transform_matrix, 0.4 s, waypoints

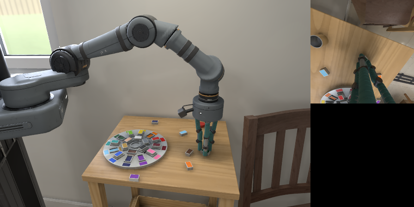R 631 -160 19, 0 1 -100, 59 -81 -1, 23. Base. Camera 307 -753 500, 22 89 -41, 97 -26 -4
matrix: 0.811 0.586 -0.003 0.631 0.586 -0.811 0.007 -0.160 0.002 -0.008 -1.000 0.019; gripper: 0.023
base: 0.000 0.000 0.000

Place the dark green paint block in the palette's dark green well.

matrix: 0.811 0.586 -0.003 0.627 0.586 -0.811 0.007 -0.158 0.001 -0.008 -1.000 0.034; gripper: 0.020
